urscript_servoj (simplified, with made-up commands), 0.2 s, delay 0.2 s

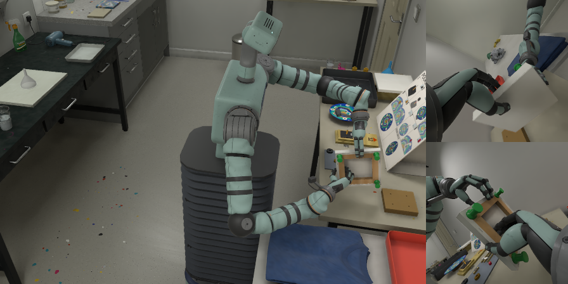R joints 8 42 -29 111 -28 21 134, 415 -99 983, 1 100 0, 97 -1 26, 24, tips 12 21 104, 17 57 105, 3 57 105. L joints 72 28 -48 97 98 -73 -1, 464 -88 1066, 19 -19 -96, 3 98 -19, 34, tips 13 -16 104, 18 -62 105, 4 -63 105. Torso joints 285. Base. Camera 193 -1427 2005, -16 80 -58, 98 20 0
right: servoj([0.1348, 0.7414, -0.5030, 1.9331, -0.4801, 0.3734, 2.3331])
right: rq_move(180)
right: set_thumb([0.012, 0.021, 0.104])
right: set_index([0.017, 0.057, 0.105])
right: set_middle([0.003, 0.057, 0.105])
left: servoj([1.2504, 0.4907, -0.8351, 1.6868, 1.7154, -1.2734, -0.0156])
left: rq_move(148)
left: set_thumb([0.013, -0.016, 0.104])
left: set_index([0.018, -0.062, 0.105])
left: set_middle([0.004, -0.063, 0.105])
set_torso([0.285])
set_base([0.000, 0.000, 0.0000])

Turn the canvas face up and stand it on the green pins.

right: servoj([0.1348, 0.7394, -0.5018, 1.9319, -0.4812, 0.3761, 2.3300])
right: rq_move(228)
right: set_thumb([0.012, 0.043, 0.097])
right: set_index([0.017, 0.041, 0.100])
right: set_middle([0.004, 0.049, 0.102])
left: servoj([1.2423, 0.4873, -0.8378, 1.6804, 1.7104, -1.2685, -0.0264])
left: rq_move(188)
left: set_thumb([0.013, -0.022, 0.104])
left: set_index([0.018, -0.054, 0.105])
left: set_middle([0.004, -0.057, 0.105])
set_base([0.000, 0.000, 0.0001])
